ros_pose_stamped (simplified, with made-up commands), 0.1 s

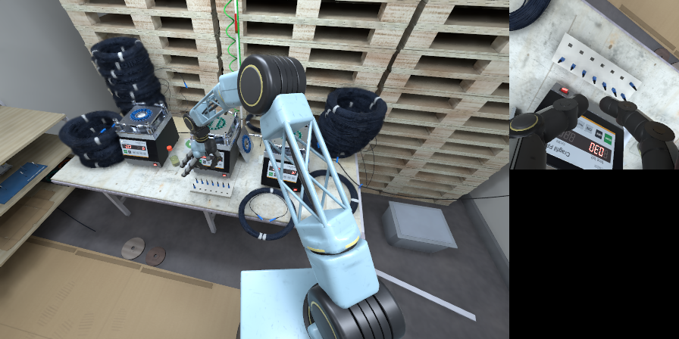R 709 406 216, -1 0 -100, -28 96 1, 13, tips 0 -19 176, 30 122 159, 0 17 178, -30 124 157. Base. Head -2 50. Camera 18 201 989, 65 -2 -76, -4 -100 0
pose: {position: {x: 0.7085, y: 0.4059, z: 0.2160}, orientation: {x: 0.142, y: -0.990, z: -0.002, w: 0.007}}
gripper: {position: 0.0128}
thumb: {thumb_x: 0.0000, thumb_y: -0.0192, thumb_z: 0.1758}
index: {index_x: 0.0303, index_y: 0.1224, index_z: 0.1591}
middle: {middle_x: 0.0000, middle_y: 0.0168, middle_z: 0.1779}
ring: {ring_x: -0.0303, ring_y: 0.1244, ring_z: 0.1571}
base: {forward: 0.0000, left: 0.0000, turn_left: 0.000}
head: {pan: -0.037, tilt: 0.865}

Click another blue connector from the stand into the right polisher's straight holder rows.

pose: {position: {x: 0.7102, y: 0.4461, z: 0.1738}, orientation: {x: 0.147, y: -0.989, z: -0.001, w: 0.003}}
gripper: {position: 0.0126}
thumb: {thumb_x: 0.0000, thumb_y: -0.0188, thumb_z: 0.1760}
index: {index_x: 0.0303, index_y: 0.1256, index_z: 0.1559}
middle: {middle_x: 0.0000, middle_y: 0.0167, middle_z: 0.1779}
ring: {ring_x: -0.0303, ring_y: 0.1239, ring_z: 0.1576}
base: {forward: 0.0001, left: 0.0000, turn_left: 0.000}
